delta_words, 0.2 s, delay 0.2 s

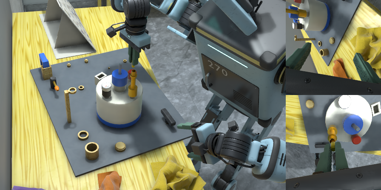R 13 777 1047, 0 100 1, -60 -1 80, 9. L 189 876 774, -48 62 62, 38 79 -48, 90. Base. Camera 1911, 4 67 74, 100 -6 0

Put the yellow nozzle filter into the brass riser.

R right 2 down 8 near 1 tipaway 0 close 3 L away 1 B500500500
